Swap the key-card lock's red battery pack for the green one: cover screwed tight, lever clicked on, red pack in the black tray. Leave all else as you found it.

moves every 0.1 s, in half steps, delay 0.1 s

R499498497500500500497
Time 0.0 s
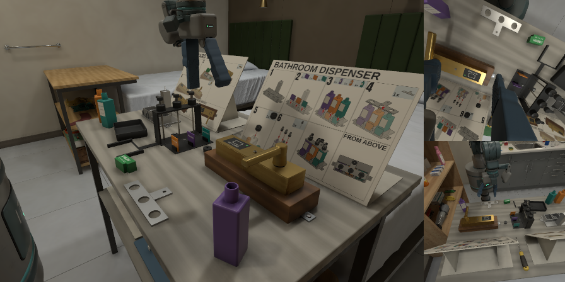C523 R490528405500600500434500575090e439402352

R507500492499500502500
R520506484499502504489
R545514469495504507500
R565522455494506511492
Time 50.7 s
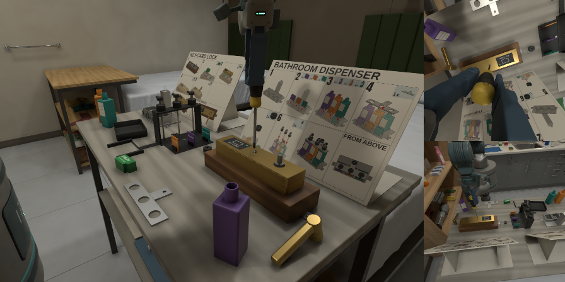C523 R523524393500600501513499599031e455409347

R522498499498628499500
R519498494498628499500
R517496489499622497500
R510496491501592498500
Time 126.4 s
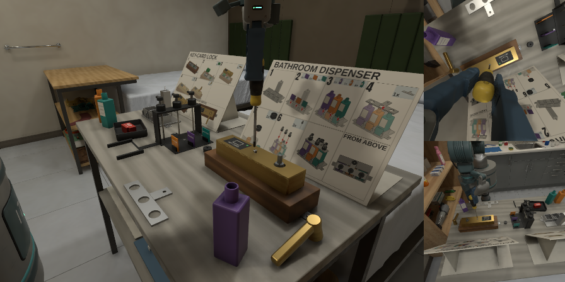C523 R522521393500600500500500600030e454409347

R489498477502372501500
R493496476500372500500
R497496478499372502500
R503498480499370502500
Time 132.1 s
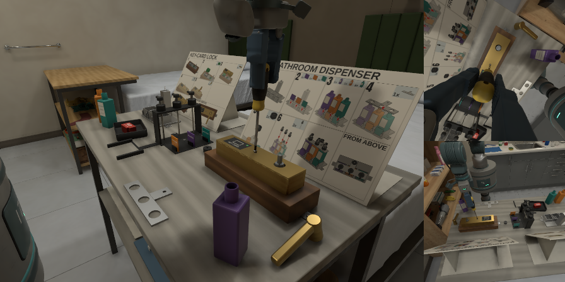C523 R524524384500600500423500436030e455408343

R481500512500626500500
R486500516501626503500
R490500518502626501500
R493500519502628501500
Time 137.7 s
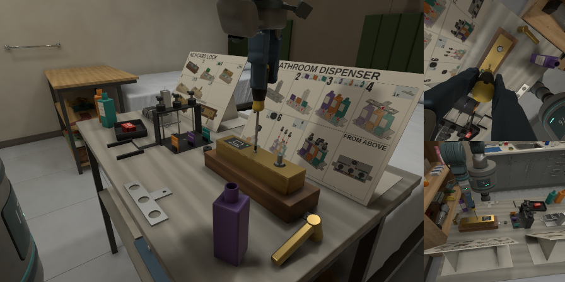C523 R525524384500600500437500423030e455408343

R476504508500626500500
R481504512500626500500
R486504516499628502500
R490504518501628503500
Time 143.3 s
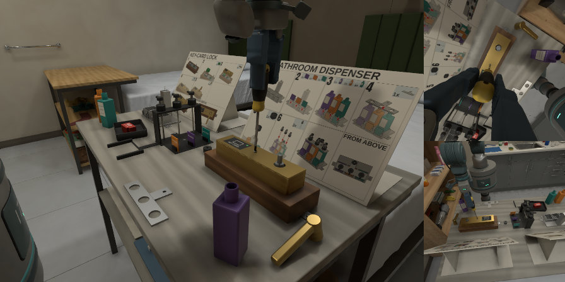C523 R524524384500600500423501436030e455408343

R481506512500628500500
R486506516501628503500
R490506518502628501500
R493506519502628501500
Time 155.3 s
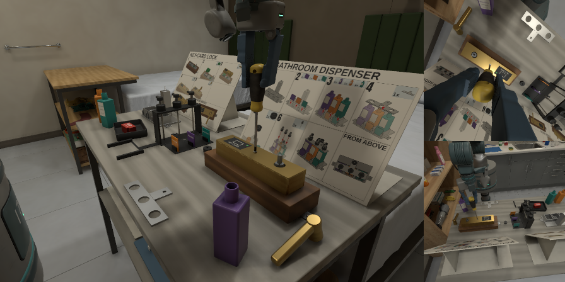C523 R521525389500600499427501568030e453408346

R506508513501608498500
R509506510501608498500
R512506508501610498500
R515506505501612498500
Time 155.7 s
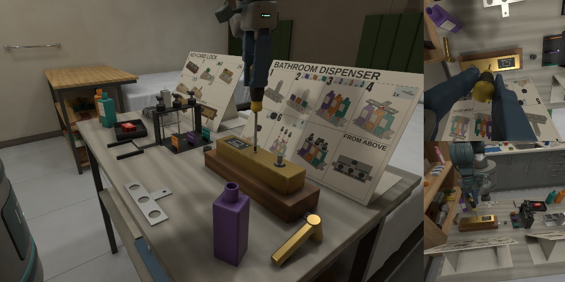C523 R522525392500600499490501600030e455410348

R515506501501606498500
R511506498501584498500
R508506496501560498500
R498498499500500500500
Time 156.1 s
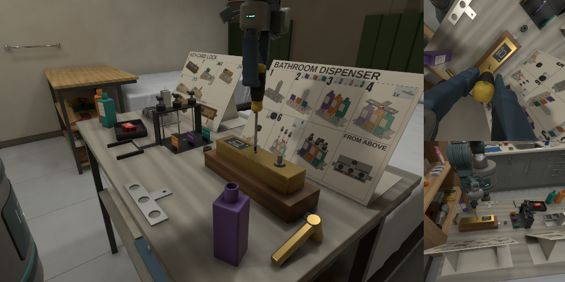C523 R525525393499600500550501587030e457412348

hold
hold
hold
hold
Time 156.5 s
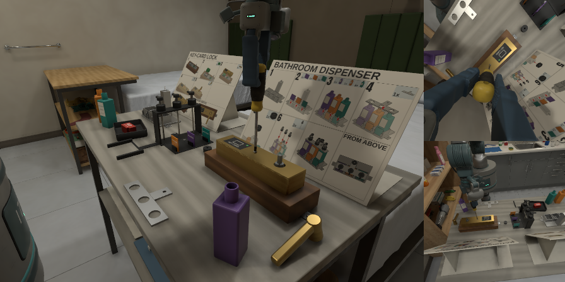C523 R525525393499600500546501589030e457412348

R499496497
R498490499
R498482499
R496476499
R494474498500502500500
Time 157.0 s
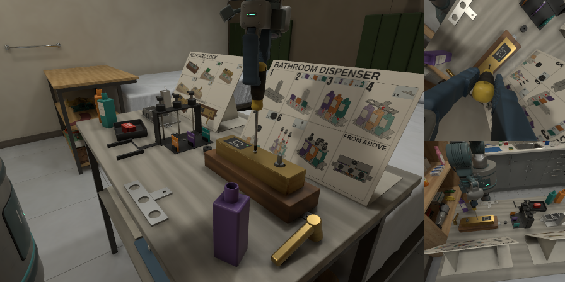C523 R525524393499600500546501589030e456411348

R482474498504506506500
R463478498508514513500
R439496493512522521500
R423518490517528525500
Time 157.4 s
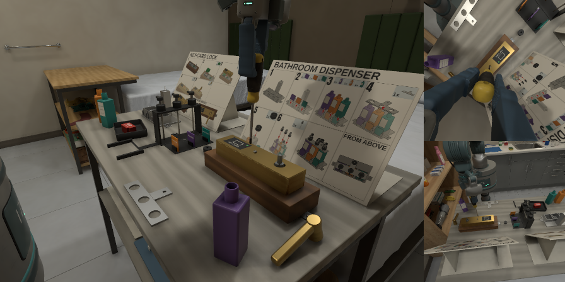C523 R522519393495600503550500587030e454408346

R414542487520532528500
R412554484522532527500
R407566480523530525500
R404568477524530523500
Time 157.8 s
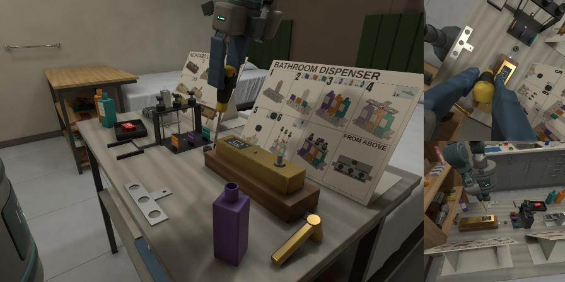C523 R506526391480596518567500574030e453406341

R403570474522528521500
R411568475521526518500
R441568479513518511500
R479566482
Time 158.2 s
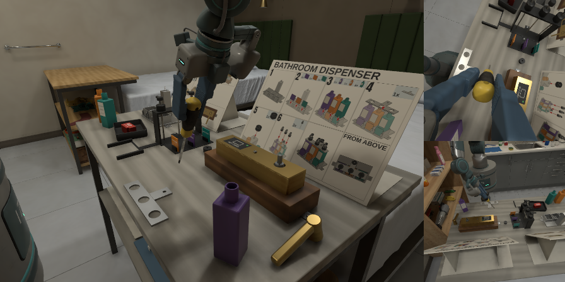C523 R488541386473589537580499560030e456406337

R507556475498502499500
R520544467493500495500
R524538462492500493500
R524546462486500491500
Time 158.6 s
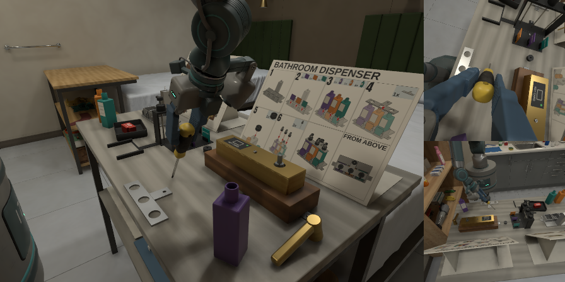C523 R487552381472587540583500556031e463412337

R521552465486500491500
R519552469487500489500
R518554472489500490500
R516556474489500490500
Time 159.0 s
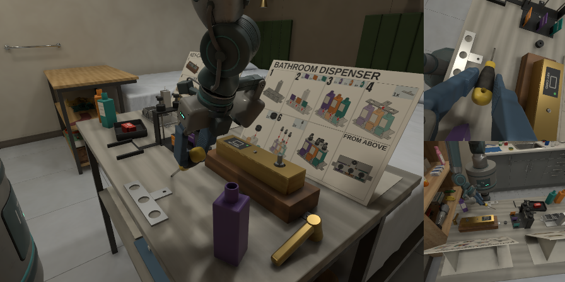C523 R492561374476591535583500557031e468417336

R514560477488500492500
R511562481486500491500
R510560484486500491500
R507558487489500490500
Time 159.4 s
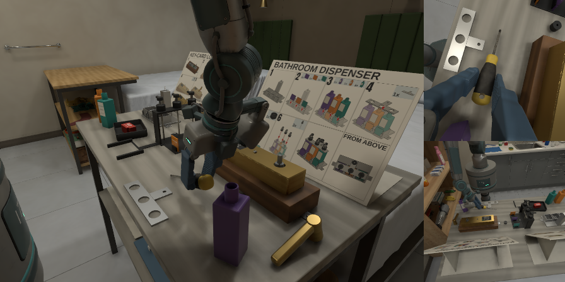C523 R495573370479593529582501557031e474425338

R503548491489500490500
R500534494491500490500
R499516497492500493500
R498508499495500496516
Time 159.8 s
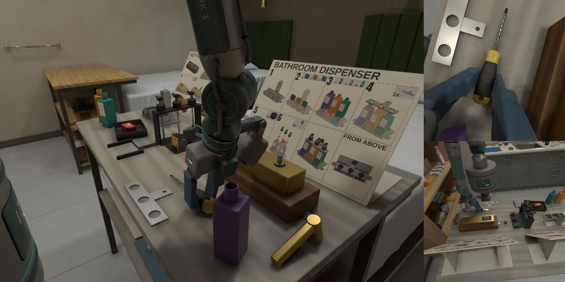C523 R497583368484596524582500557031e477431340

hold
hold
hold
hold
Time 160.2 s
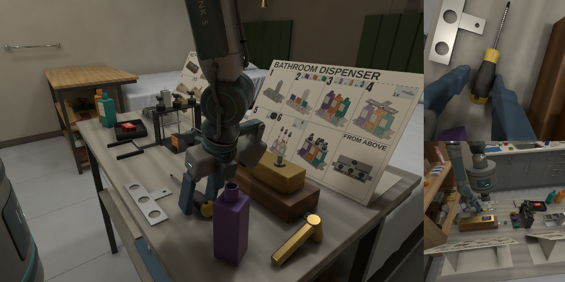C523 R497584367485596522582500557047e478432341

hold
R498496499
hold
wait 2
R499486502
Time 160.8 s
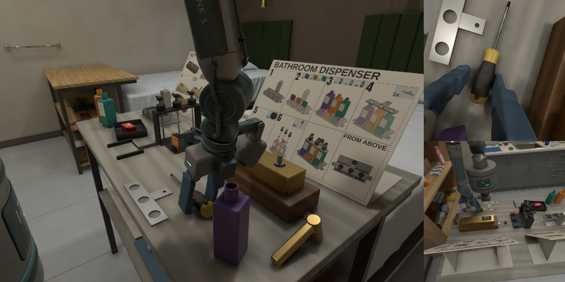C523 R497584367485597522582500557047e477432341

R503472503
R503450503
R503432499500498500500
R513406492499484497500
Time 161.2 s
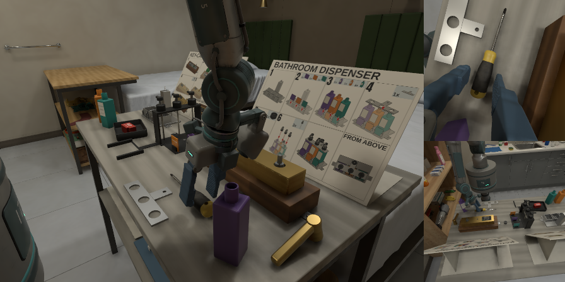C523 R498577368485597522582500557047e475428341

R529388483496468494503
R545378475494454494500
R553382470494446494500
R561396466494436492500
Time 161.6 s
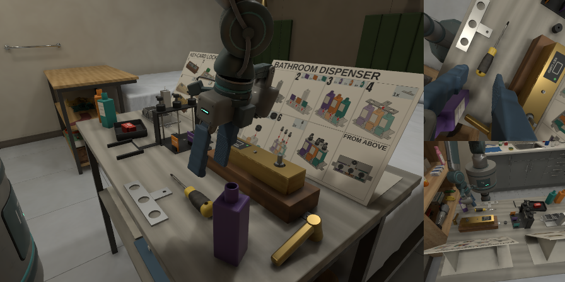C523 R504556364484598516567499574050e466415336

R568418462495430490500
R580476460498418487500
R587534456499410485500
R590580455501408485500
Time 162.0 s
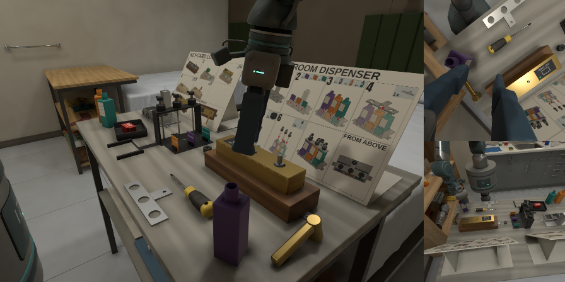C523 R519544357487599506522497598050e463410332

R587590458503414484500
R577590461507420486500
R569582465507426487500
R554564472506442489500
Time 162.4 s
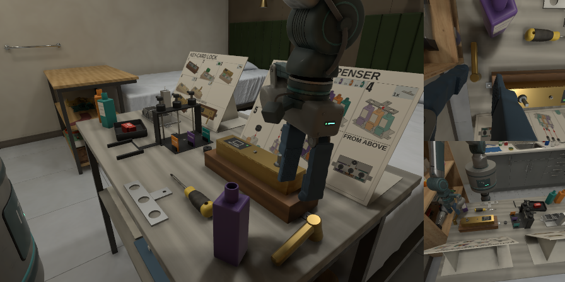C523 R536562348494600503464495593050e476425330

R536544483505462493500
R517522493504480495500
hold
hold
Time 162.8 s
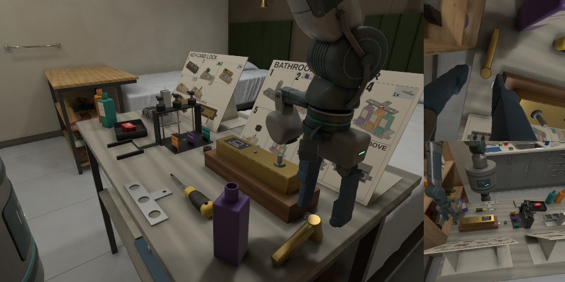C523 R543570345496600505442494581050e483434328

hold
R498496499
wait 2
R497516501498502499497
R500536500498502499495
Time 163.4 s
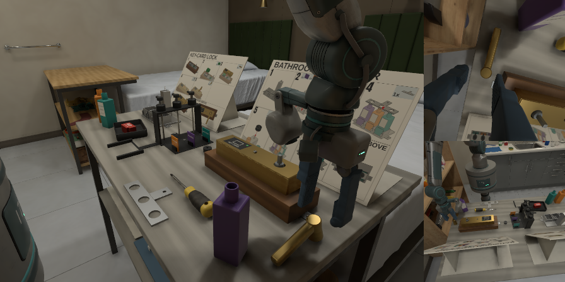C523 R543570345497600505442494581050e483434328

R500552500
R501554498500500500496
R499544496
R500532494
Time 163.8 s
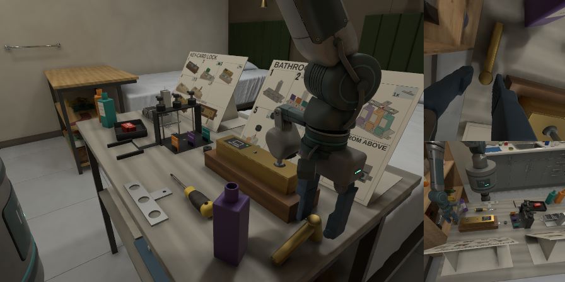C523 R543579345497600504443495582041e486441329

R499514496
hold
R498496499501500498500
R498498499501500498460
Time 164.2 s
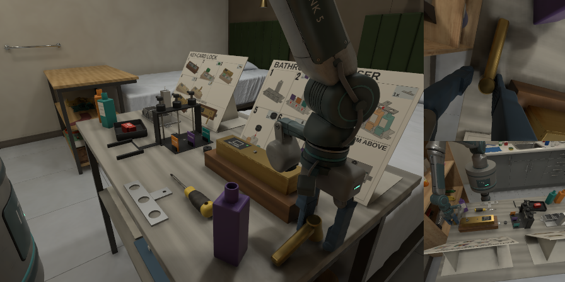C523 R544584344497600504443495582041e488444329

hold
hold
R497496501
hold
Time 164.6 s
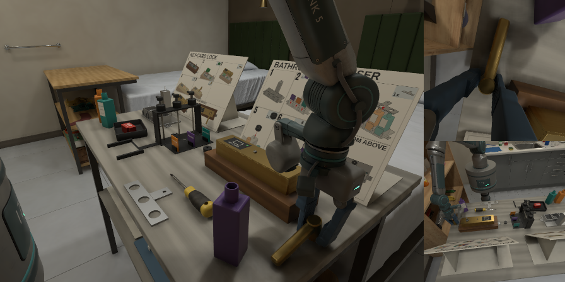C523 R544584344497600504443495582027e488444328

hold
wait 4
R498494499
hold
hold
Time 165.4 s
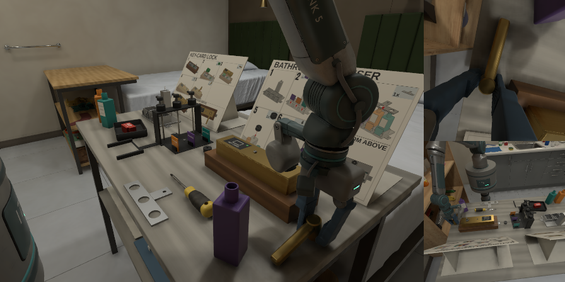C523 R544584344497600504443495582027e488444328

hold
R497488501
R497474503
R494448511497500501500
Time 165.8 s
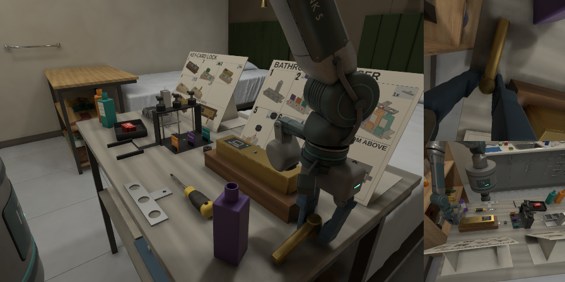C523 R544582344497600504443495582027e488443328

R489426519496500505500
R483406536492500510500
R478400552491500514500
R474404569488498515500
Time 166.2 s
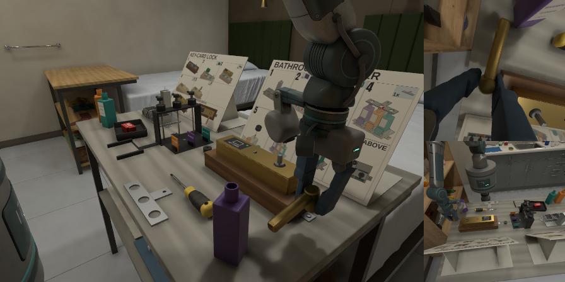C523 R542568349493600501443495582027e483435330

R468418580488498517500
R464436589486498521500
R464454591486498521500
R470484574490500518500
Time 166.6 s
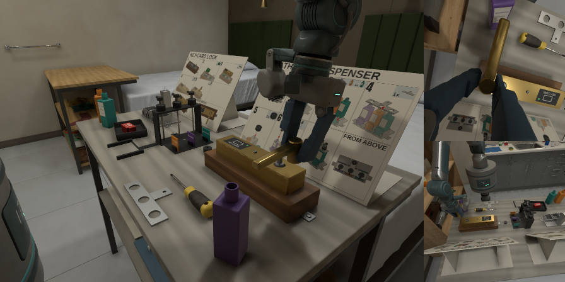C523 R536553366481598492443495582027e478431340

R478506550492500510500
R488518521
R495514507499500502500
R498506499
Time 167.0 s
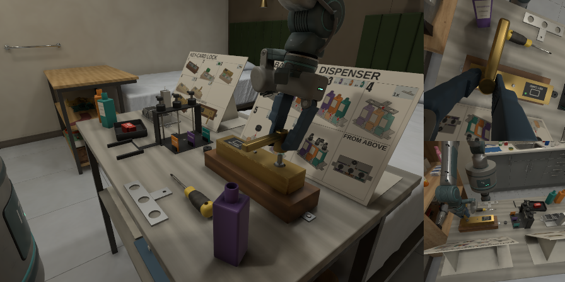C523 R533554375475596488443496582027e478437348

hold
R496498499
hold
hold
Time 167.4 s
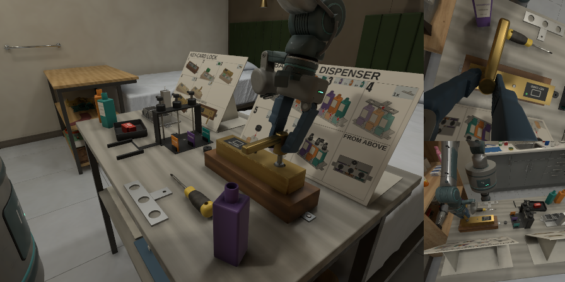C523 R533555375475596488443495582027e478438348

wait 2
R497500501
R497504501
R497508501
R498508499
R498508499
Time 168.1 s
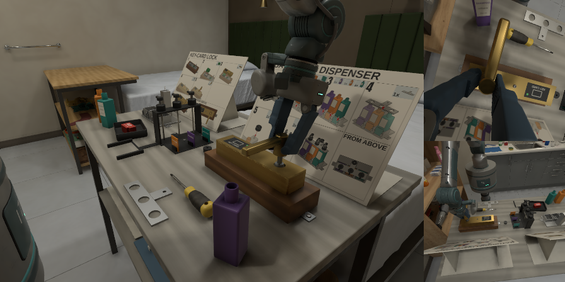C523 R533556375475596488443495582027e479439348

R498508499
R496508499
R496506501
R496506501
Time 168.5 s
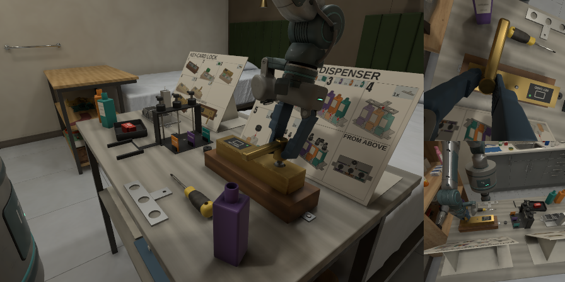C523 R533559375475596488443495582027e479441349

R498506499
R498508499
R498506499
R496504501
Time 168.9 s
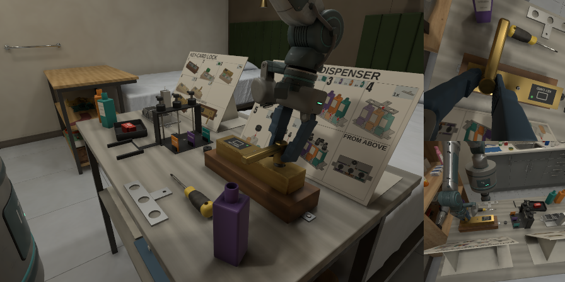C523 R533561375475596488443495582027e480442349

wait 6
R496498499
hold
hold
R494504498
R492512497
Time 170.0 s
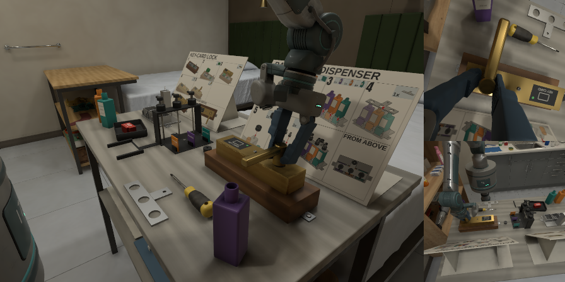C523 R533561375475596488443495582027e480442349

R492518497
R491524497
R491524497
hold
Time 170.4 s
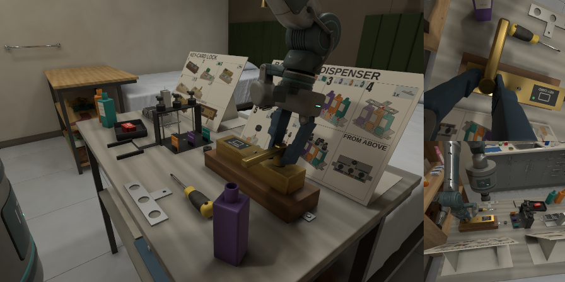C523 R533562375476596488443496582027e480443349

hold
R491516497
R492508497
R494500498
R494494498500500500518
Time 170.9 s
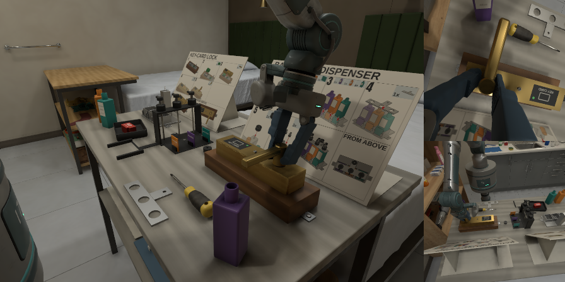C523 R533562375475596488443495582027e480443349

R496492499
hold
hold
R496494499
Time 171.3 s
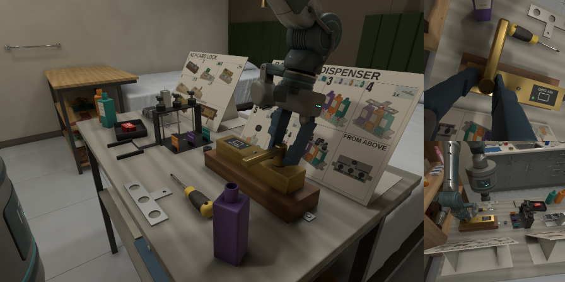C523 R533561375475596488443495582043e480442349

hold
R497494501
R499484504
R501466509
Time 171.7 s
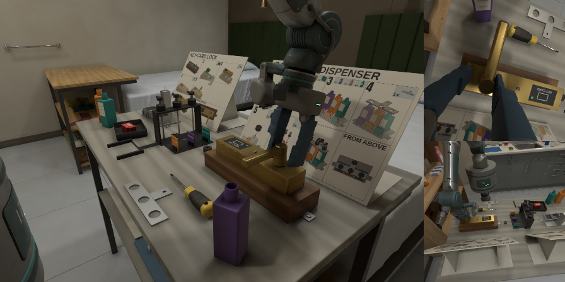C523 R533561375475596488443495582045e480441349

R509442512
R509422512499494502481
R476424507492470512500
R432440501479444522474
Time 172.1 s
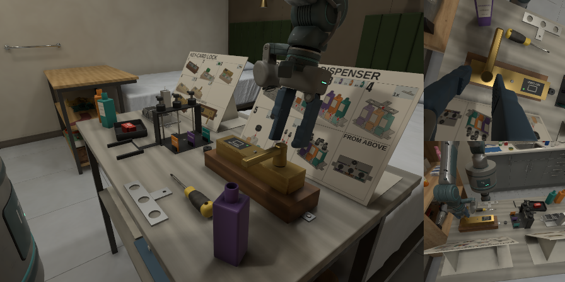C523 R534549377475596487440495580045e478438349

R403480500470424525500
R397514498464420523500
R404540496463424521500
R414546497465430515500
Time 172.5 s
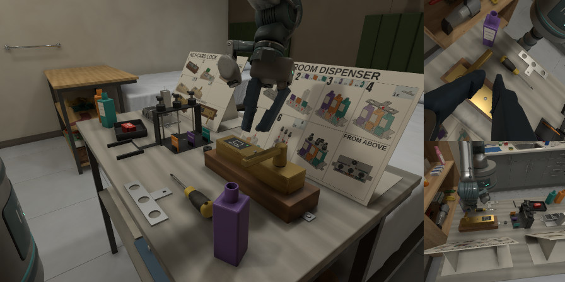C523 R517547377475586455410496543019e471435359

R422548498467434510500
R429546498469438504500
R432544500468440500500
R434542500469442498500
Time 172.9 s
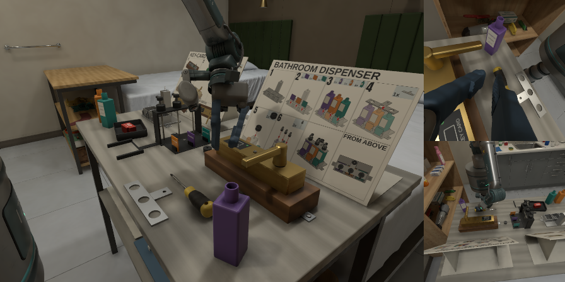C523 R502557377496571430400495500019e461439374

R438540502472444495500
R440540502473446493500
R444538504476450490500
R448534503479454488500
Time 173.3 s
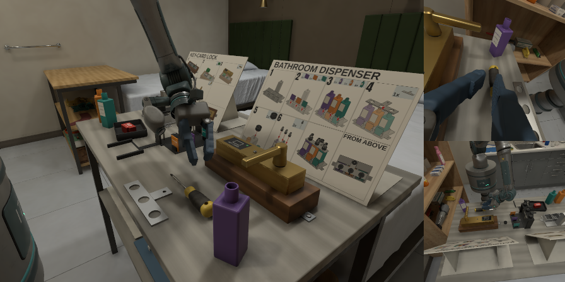C523 R489565377528555422407495463019e449445387

R461524501486464491500
R474516501491476495500
R489508500497488497500
R496504499498496499500
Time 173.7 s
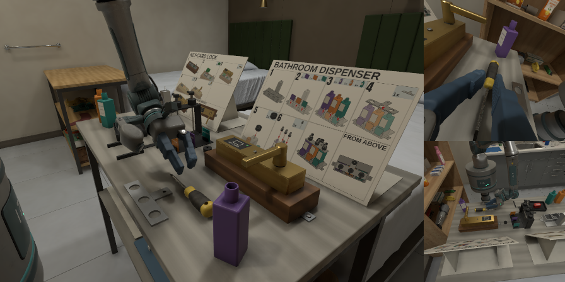C523 R482570378549546426418496444019e438451396

hold
hold
hold
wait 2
R502498494
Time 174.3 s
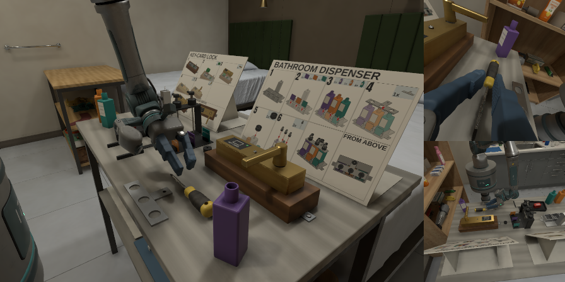C523 R482571378549545426418496443019e437452397

hold
hold
R501496498
hold
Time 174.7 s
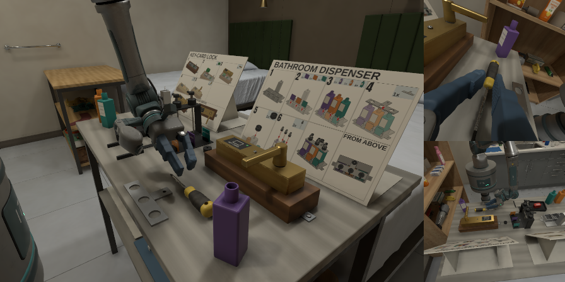C523 R482571378549545426418496443019e437452397

hold
R496510501500502500500
R492520504500504500500
R492530506500506500500
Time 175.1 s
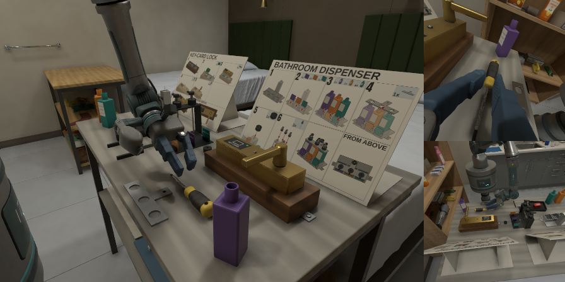C523 R482572378548545425417496444019e437453397

R495530502500504500497
R497528501500504500497
R498520499
R499510497
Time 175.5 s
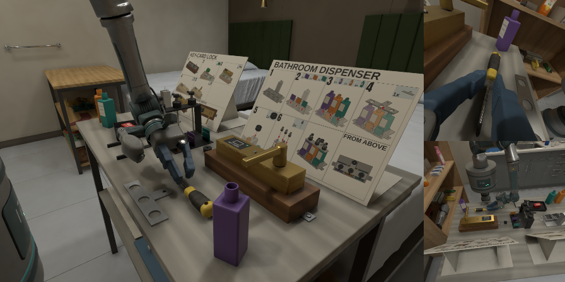C523 R481578380546545424416495446016e437459399

hold
hold
R501498498
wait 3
R501500498
R501502503
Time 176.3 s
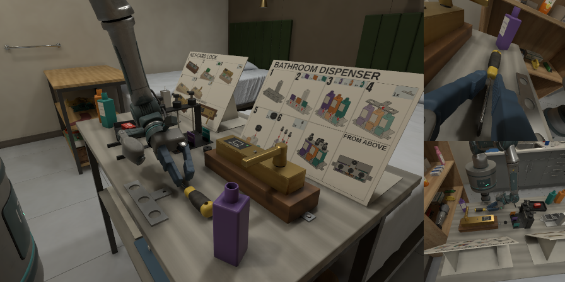C523 R481579379546545424416495446016e438461399

R501506503
R501506503
R500506500
R501504498
